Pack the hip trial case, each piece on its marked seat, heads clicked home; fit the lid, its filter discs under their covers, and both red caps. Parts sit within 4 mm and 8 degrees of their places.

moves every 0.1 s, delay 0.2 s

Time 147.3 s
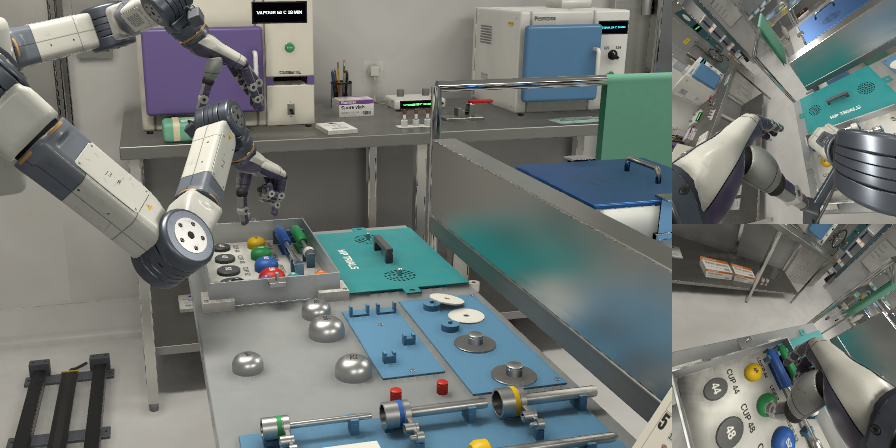C517 R463607634499600500567501575043t515507625i515586626m506545569r490541562l478540555e437595544 L448556641500600500412500453096t515512623i521394624m504394625r487393622l472396602e379522697

R516499450500497500500r500500502l501500502e502494450
R516500450500497500500
R517500450500497500500l500500502
R517501450500497500500r500500501
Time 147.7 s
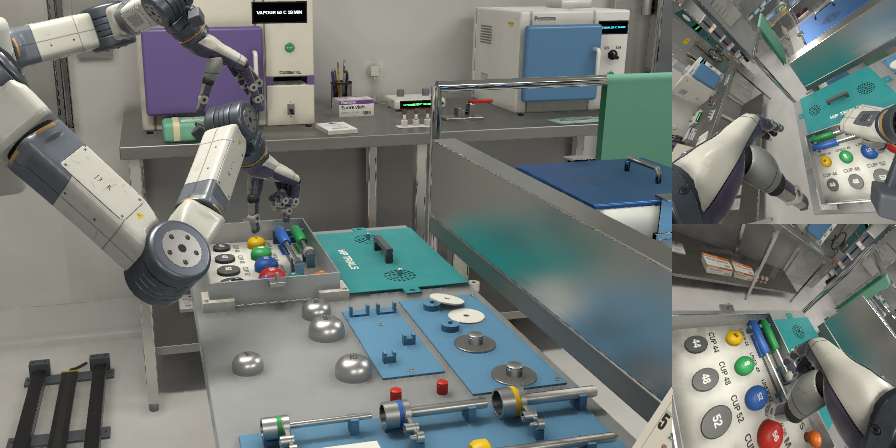C517 R470605613500600500564500577044t515506625i515587626m506544574r490540565l478540557e439593524 L448556641500600500412500453096t515512623i521394624m504394625r487393622l472396602e379522697

R518500449500497500500
R517500450500497501500l501500501
R517500449500497501500
R516500450500497500500
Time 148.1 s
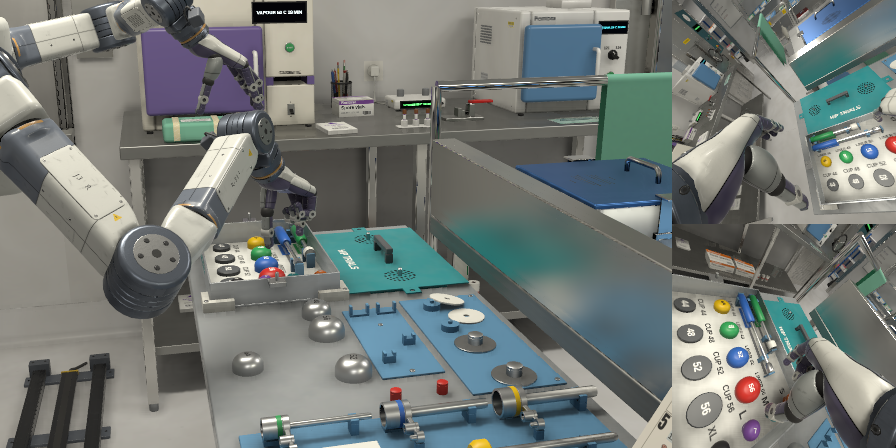C517 R477605591500600500560500580044t515506625i515587626m506543574r490540566l478540559e437589503 L448556641500600500412500453096t515512623i521394624m504394625r487393622l472396602e379522697

R516500450500497500500l500499501
R517500449500498500500
R517501450500498500500
R517503450500498500500
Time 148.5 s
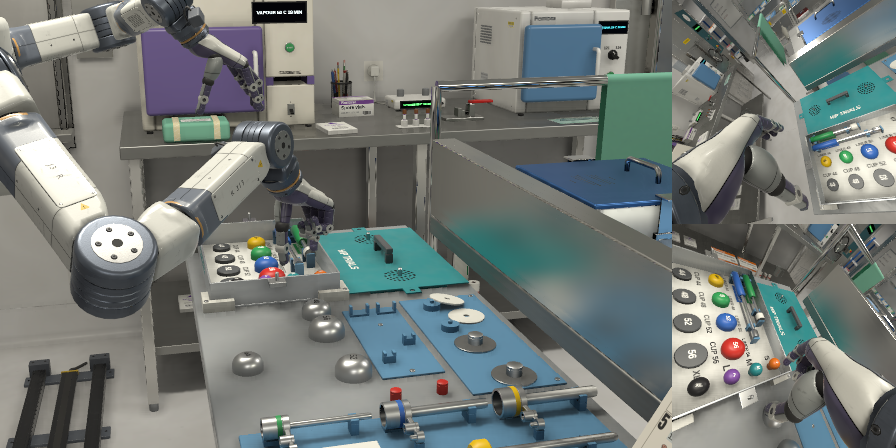C517 R484605570500600500557500582044t515506625i515587626m506543574r490540566l479539560e432580484 L448556641500600500412500453096t515512623i521394624m504394625r487393622l472396602e379522697

R516508451500498500500
R516514454500498500500e484486480
R512521465
R507525478
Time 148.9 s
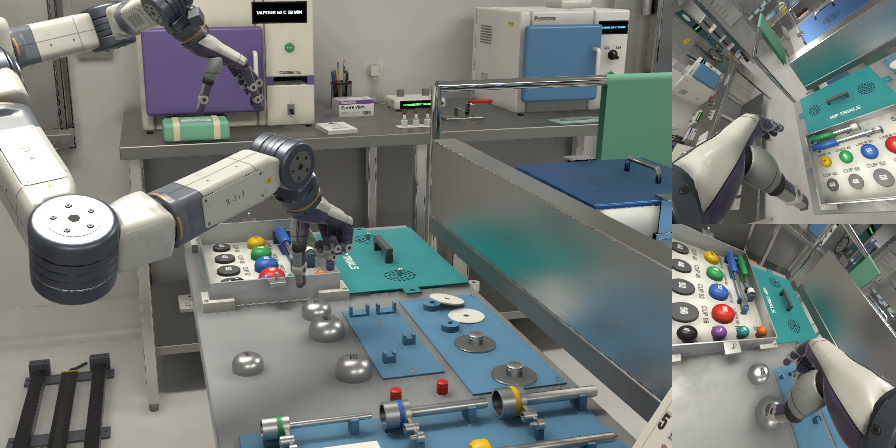C517 R491606552500600500554500584044t515506625i515587626m506543574r490540566l479539560e425570470 L448556641500600500412500453096t515512623i521394624m504394625r487393622l472396602e379522697

R503520490
R501511497
hold
R500501501
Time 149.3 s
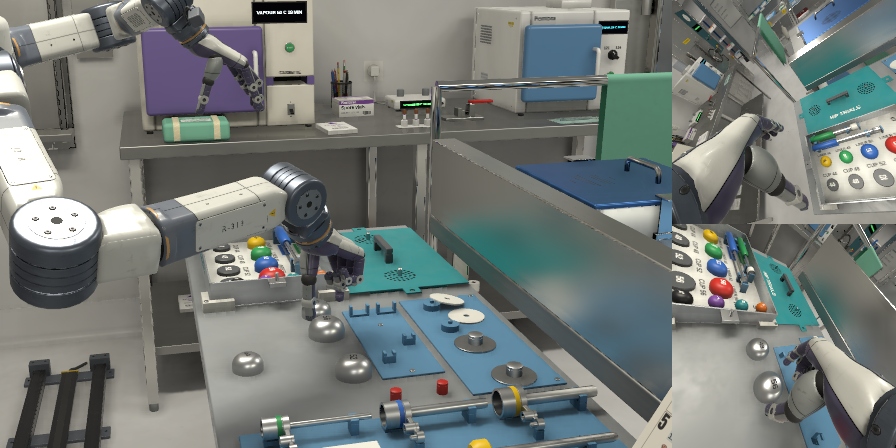C517 R495616541500600501554500584044t515506625i515587626m506543574r490540566l479539560e421570467 L448556641500600500412500453096t515512623i521394624m504394625r487393622l472396602e379522697

hold
hold
R500511500
R500521500
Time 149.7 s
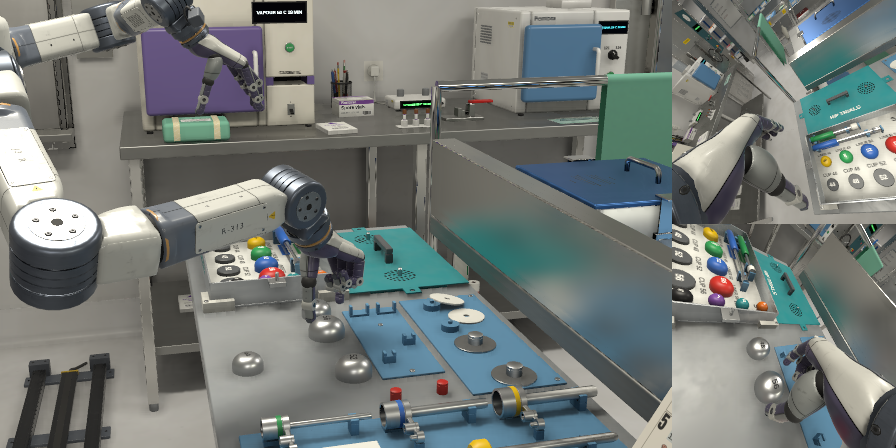C517 R495616541500600500554500584044t515506625i515587626m506543574r490540566l479539560e421570467 L448556641500600500412500453096t515512623i521394624m504394625r487393622l472396602e379522697

R500522500
R500515500t500503500i500496500
R500509500
R500505500i500496500
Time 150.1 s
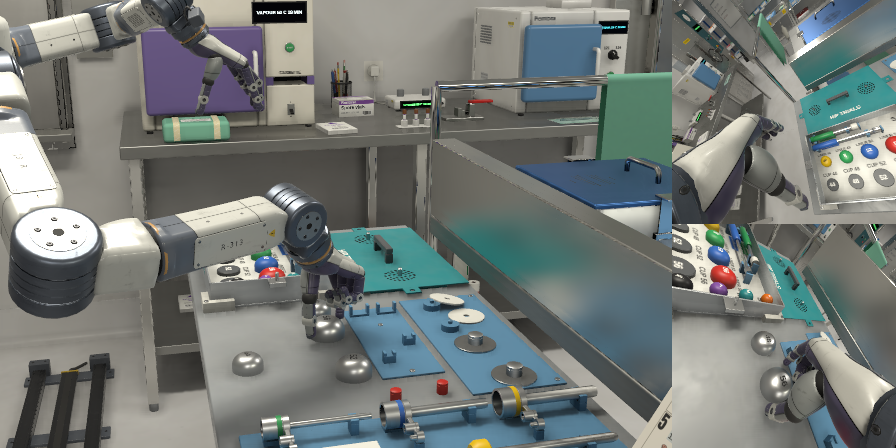C517 R495623541500600500554500584044t515506625i515587626m506543574r490540566l479539560e420573469 L448556641500600500412500453096t515512623i521394624m504394625r487393622l472396602e379522697

Rt500503500i500496500
Ri500496500
Rt500503500i500496500
Rt500503500i500495500
Rt500503500i500495500
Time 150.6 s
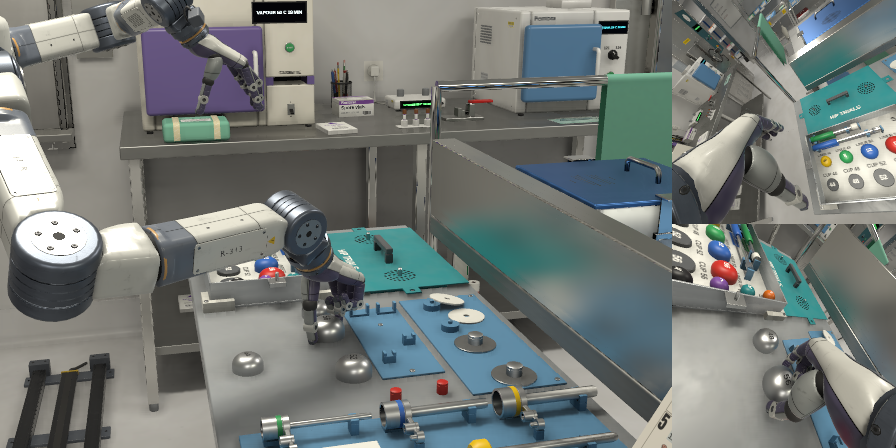C517 R495625541500600500554500584036t515511625i515580626m506543574r490540566l479539560e419574469 L448556641500600500412500453096t515512623i521394624m504394625r487393622l472396602e379522697

Rt500499500i500499500
Rt500504499i500496499m500500499r500500499l500500499
Rt501509499i501492499m500500497r500500497l501500497
Rt501512499i501489498
R500499500m500500497r500500497
R500496500t500513499i501487498m500500497r500500497l501501497
R500487500m500500497
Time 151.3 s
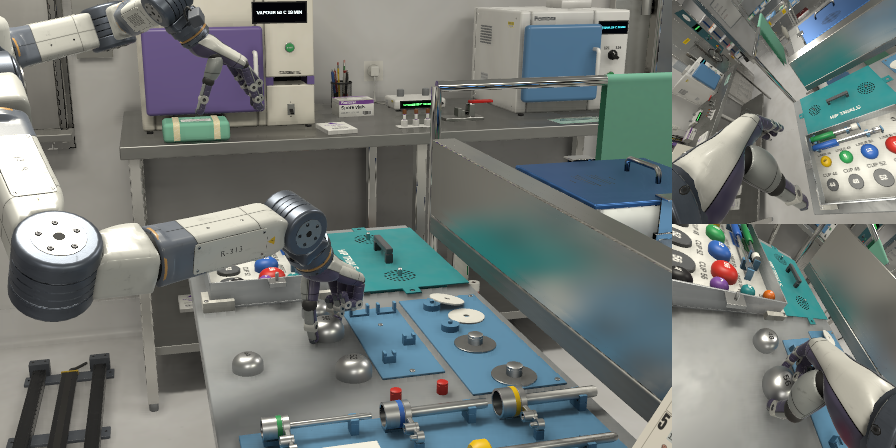C517 R495625541500600500554500584033t515512624i515577625m506544571r490540564l479539557e419574469 L448556641500600500412500453096t515512623i521394624m504394625r487393622l472396602e379522697

R499478502m500500497r500500497
R493467509m500500497r500500497l500500498
R484460519500499500500
R476466529t501513499m500500497r500501497l500500498
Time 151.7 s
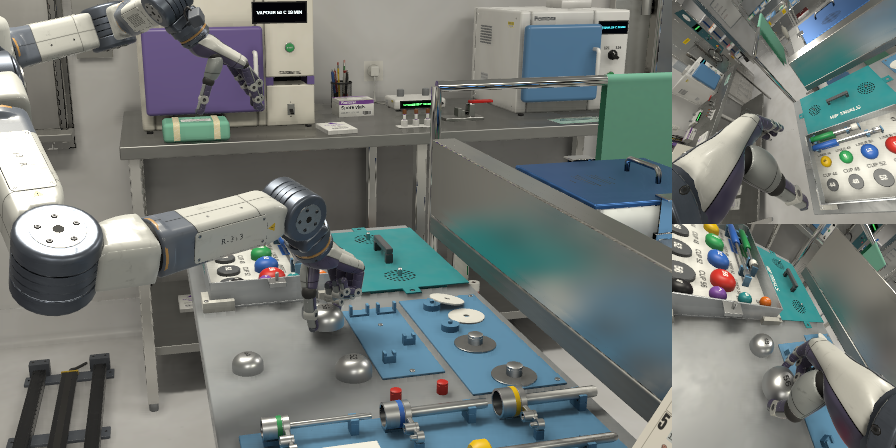C517 R494619542500600500554500584033t515512624i515577625m506544568r490540561l479540555e420572468 L449556641500600500412500453096t515512623i521394624m504394625r487393622l472396602e379522697

R470477537500498500500
R466487541500497500500
R465492543500497500500m500501498r499501498l500501499
R465497543500498501500
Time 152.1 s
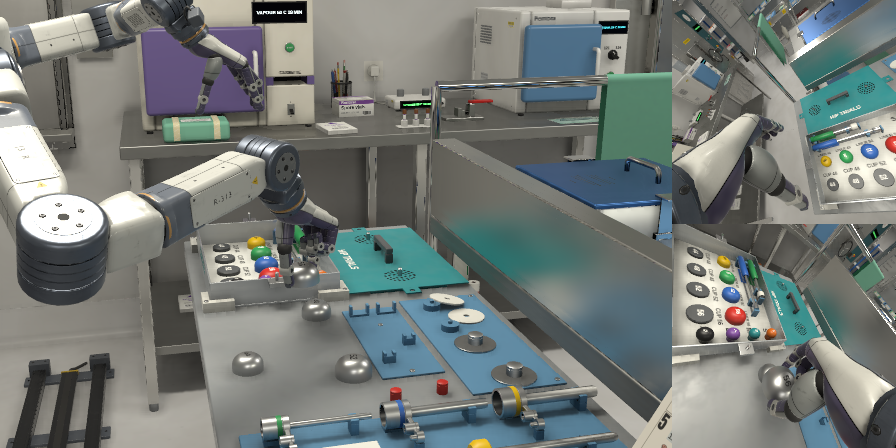C517 R483606554501600500552500586033t515513624i515577625m506544565r490541558l479540553e423569468 L448556641500600500412500453096t515512623i521394624m504394625r487393622l472396602e379522697

R465499543500498501500
R465503543500497500500
R466507542501497500500r500502499l500501499
R467514541501498500500
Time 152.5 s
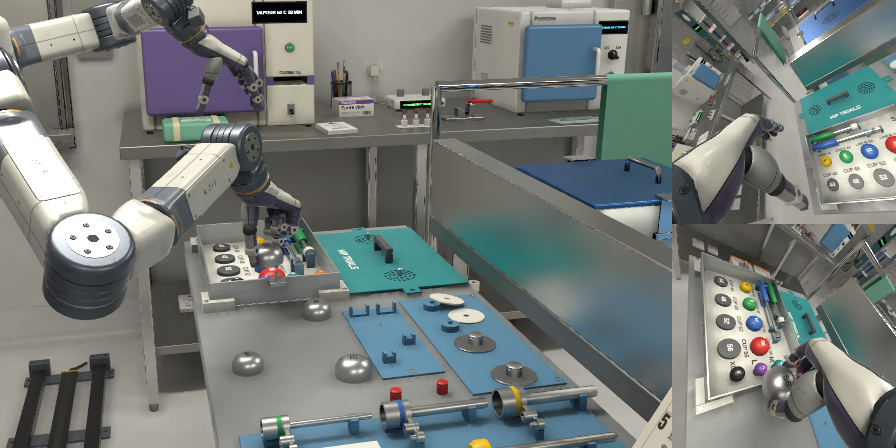C517 R468605572500600500549500587033t515513625i515577625m506545563r490542556l478541552e426577476 L448556641500600500412500453096t515512623i521394624m504394625r487393622l472396602e379522697

R470520537500498500500
R478526526
R486528516
R494521506
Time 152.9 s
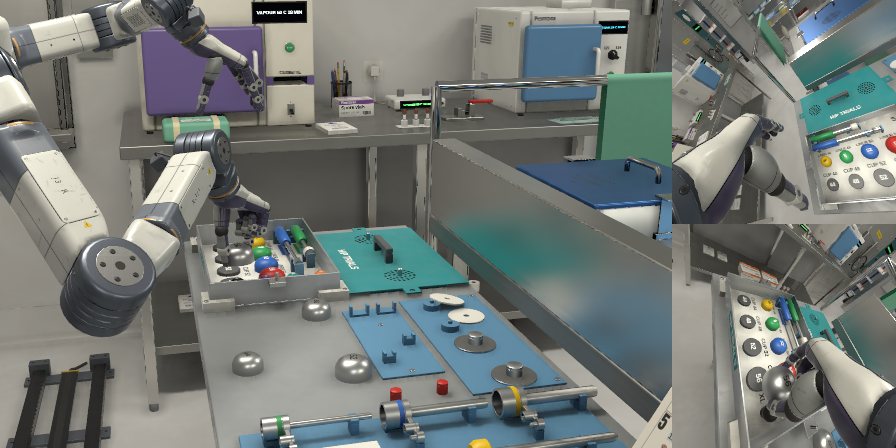C517 R455612589500600500546500589033t515513625i515577625m506545563r490543556l478542551e428589489 L448556641500600500412500453096t515512623i521394624m504394625r487393622l472396602e379522697

R498511501
R500505500
hold
hold
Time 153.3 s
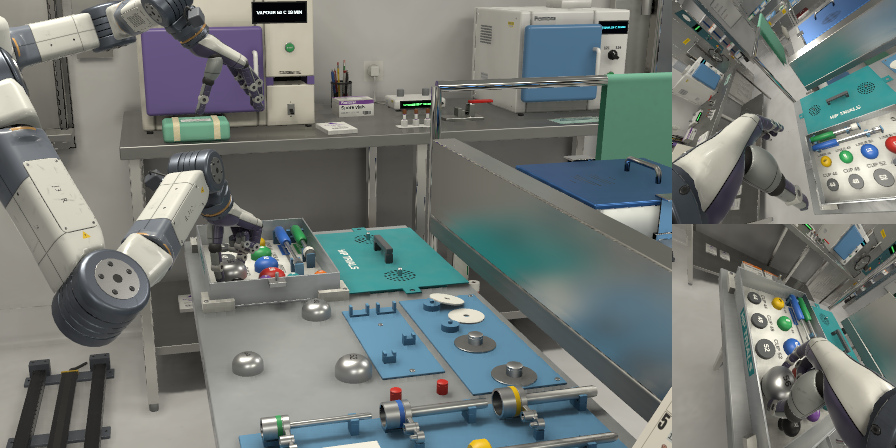C517 R452620591500600500546500589033t515513625i515577625m506545563r490543556l478542551e424593492 L448556641500600500412500453096t515512623i521394624m504394625r487393622l472396602e379522697

hold
R501500500
R502501501
R501502501
R500503501
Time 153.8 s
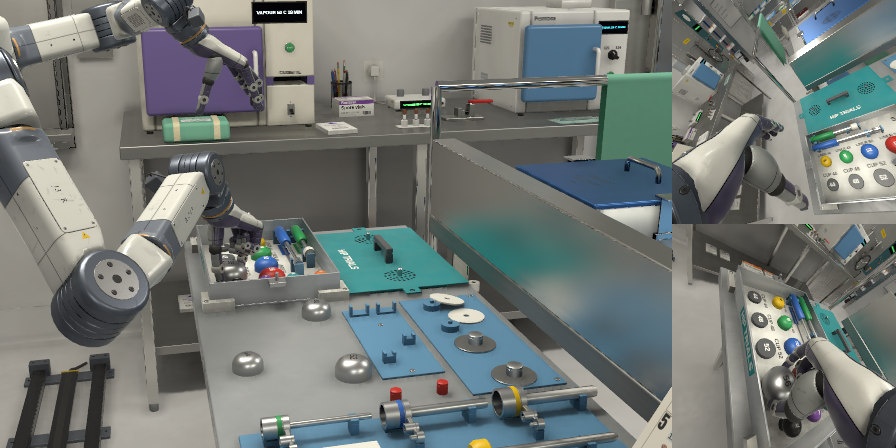C517 R453620591500600500546500589033t515513625i515577625m506545563r490543556l478542551e424593492 L448556641500600500412500453096t515512623i521394624m504394625r487393622l472396602e379522697

R500505500
R500506500
R500506500
R500505500t501510499i500491499
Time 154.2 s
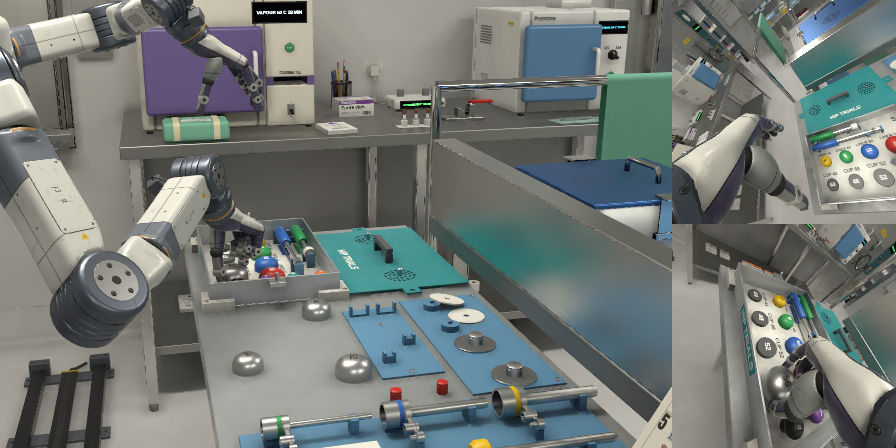C517 R453622592500600500546500589033t515513625i515577625m506545563r490543556l478542551e424594492 L448556641500600500412500453096t515512623i521394624m504394625r487393622l472396602e379522697

Rt500503500i500497500
Rt500499500i500501500
R500499500t500497500i501503500
Rt500496500i500503500
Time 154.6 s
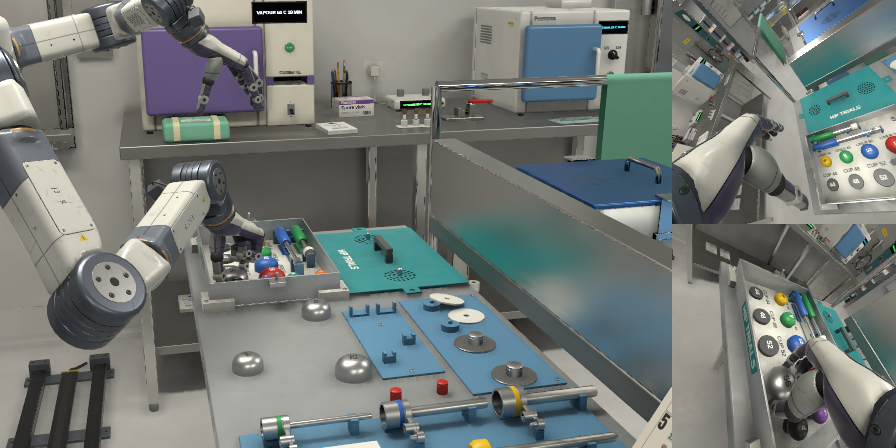C517 R453624592500600500546500589034t515512625i515577625m506545563r490543556l478542551e423594492 L448556641500600500412500453096t515512623i521394624m504394625r487393622l472396602e379522697

Rt500497500
Rt500499500i500503500m500499504r500499502l500499501
R500498500t500502500m500500506r500498506l501498506
R501487498500501500500m500500506r500498504l500499504
R504475494500502500500t500499500i500503500m500500506r500497504l500499503e506496500
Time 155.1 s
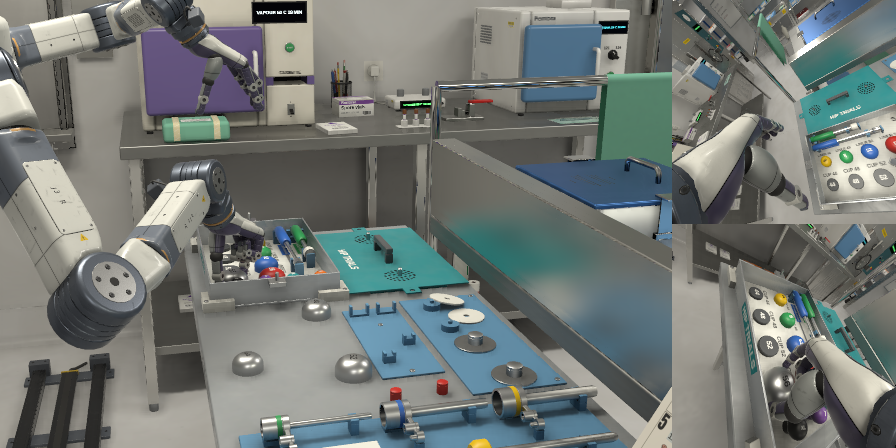C517 R453623592500600500546500589039t515509625i515581625m506544564r490543556l478542551e423594492 L448556641500600500412500453096t515512623i521394624m504394625r487393622l472396602e379522697

R510468483499507500500t500499500m500499505r500498504l501498503e507490492
R517468471499512500500m500499504l501498503e505484483
R521475465500516500500r500500502
R520485465500518500500m500500501r500500502l500500501
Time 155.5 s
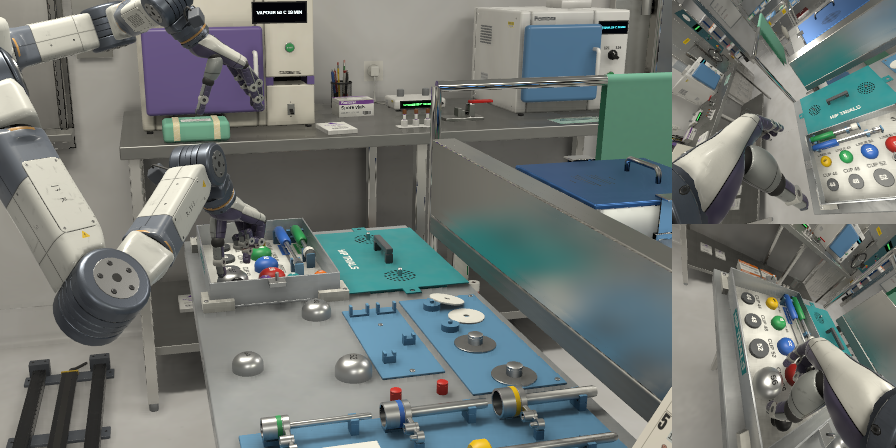C517 R455615589500600500550500587040t515509625i515584625m506544572r490540562l478539556e425592491 L448556641500600500412500453096t515512623i521394624m504394625r487393622l472396602e379522697

R519491468500519500500l500501501
R518494470499519500500
R517496472499519500500r500501501l500501501
R517497473500519500500r500501501
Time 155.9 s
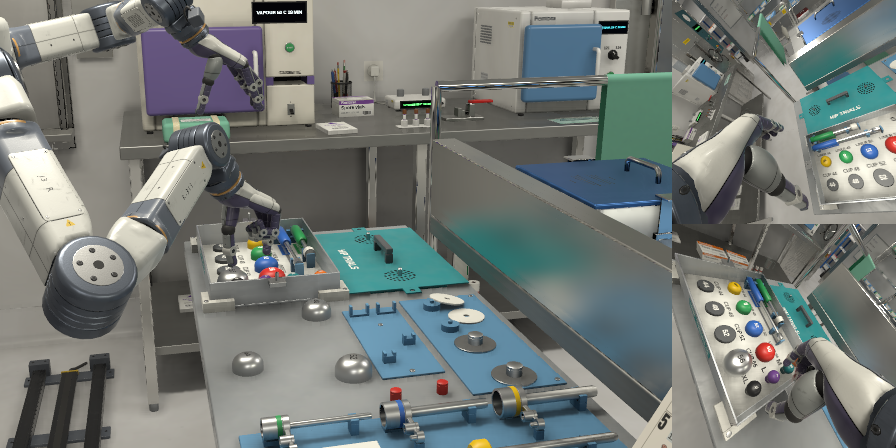C517 R464607574500600500570500572040t515509625i515585625m506543574r490539565l478538558e424586482 L448556641500600500412500453096t515512623i521394624m504394625r487393622l472396602e379522697

R516499473500519500500
R515499474500519499500
R514500475499519500500
R514500476499518500500
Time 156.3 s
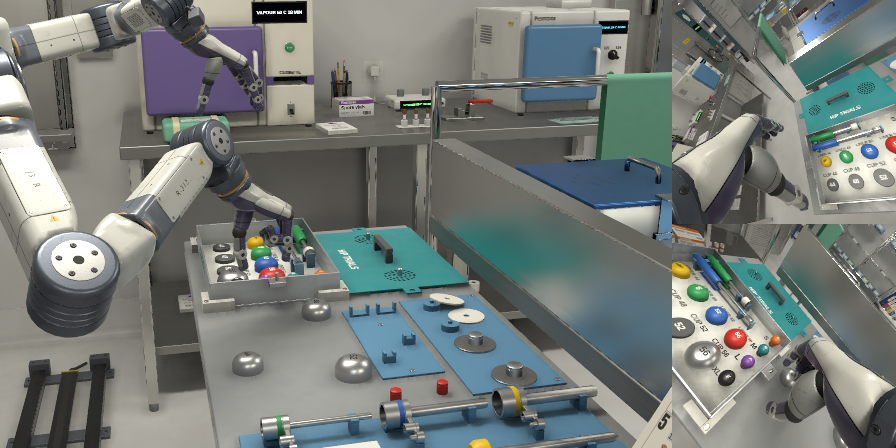C517 R471605563500600500587500550040t515509625i515585625m506543574r490540566l478539559e421583476 L448556641500600500412500453096t515512623i521394624m504394625r487393622l472396602e379522697

R515500476500519500500
R515500476500519500500
R514500476499519500500
R514500476499518500500
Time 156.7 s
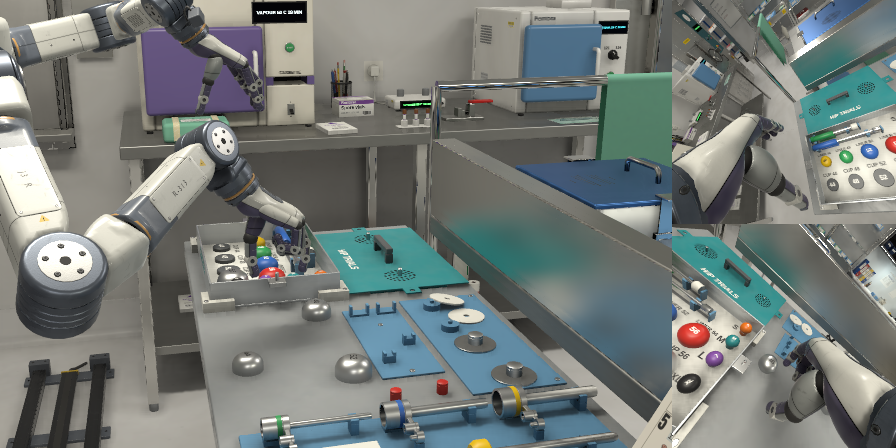C517 R477605552500600500597500524040t515509625i515585625m506543574r490540566l478539559e418582474 L448556641500600500412500453096t515512623i521394624m504394625r487393622l472396602e379522697

R515500476500518500500
R515500475500519500500
R515500475499519499500
R516501474499519499500
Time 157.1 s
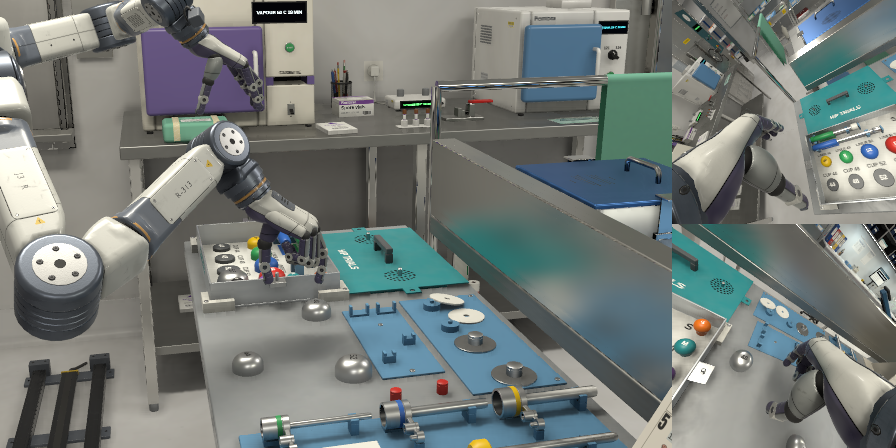C517 R483605542500600500600500497040t515509625i515585625m506543574r490540566l478539559e418583474 L448556641500600500412500453096t515512623i521394624m504394625r487393622l472396602e379522697

R516502474500519500500
R516502473500519500500
R517503471500519500500
R519505469499518500500
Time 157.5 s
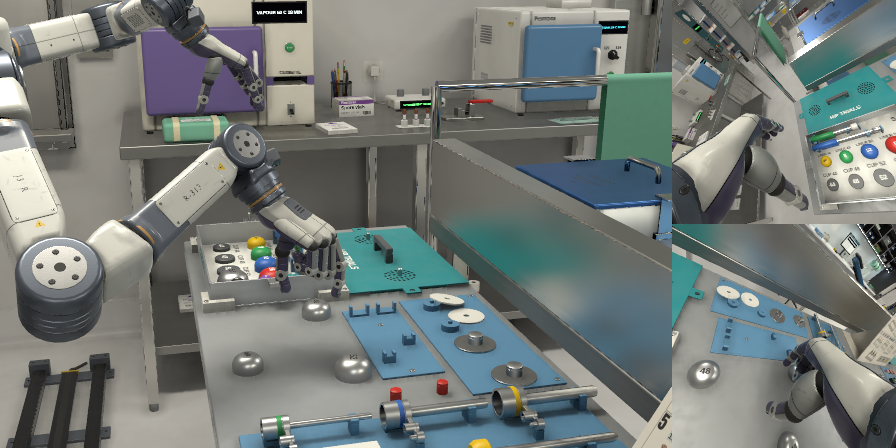C517 R490606531500600500595500469040t515509625i515585625m506543574r490540566l478539559e418584476 L448556641500600500412500453096t515512623i521394624m504394625r487393622l472396602e379522697

R521508465499518500500
R521511464500518500500e503498501
R518518470500514500500
R513521478499509499500
